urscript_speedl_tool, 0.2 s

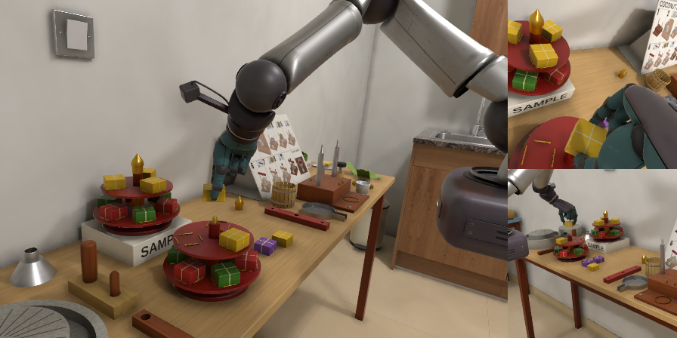R -62 205 638, -22 98 -2, -12 0 99, 24, tips 15 19 124, 15 70 125, 6 45 63, -10 43 56, -22 42 51. Base. Camera 395, 2 25 97, 100 -7 0

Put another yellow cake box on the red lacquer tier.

speedl(in_tool([0.086, -0.047, 0.079, 0.14, 0.01, -0.60]), a=5)
rq_move(233)
set_thumb([0.000, 0.000, 0.000])
set_index([0.000, 0.000, 0.000])
set_middle([0.000, 0.000, 0.000])
set_ring([0.000, 0.000, 0.000])
set_little([0.000, 0.000, 0.000])
set_base([0.000, 0.000, 0.00])
